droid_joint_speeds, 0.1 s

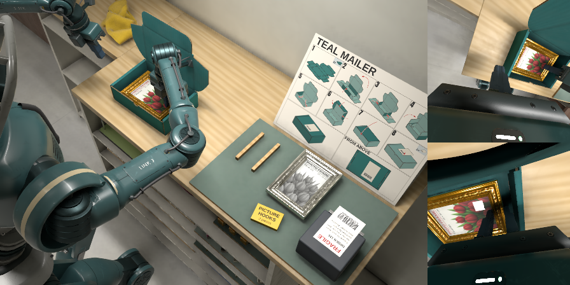R joints 74 6 -77 67 71 -94 57, 525 0 41, 0 -1 -100, 3 -100 1, 24. L joints 96 61 -93 110 -90 76 -119, 472 245 139, 21 -16 -96, 18 -96 20, 0. Torso joints 342. Base. Camera -59 -721 1124, 42 40 -81, 67 -74 -1

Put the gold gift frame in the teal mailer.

[-0.09, -0.04, -0.06, -0.10, -0.06, 0.06, -0.04, 0.69, 0.00, 0.00, 0.00, 0.00, 0.00, 0.00, 0.00, 1.00, 0.000, 0.000, 0.000, 0.00]
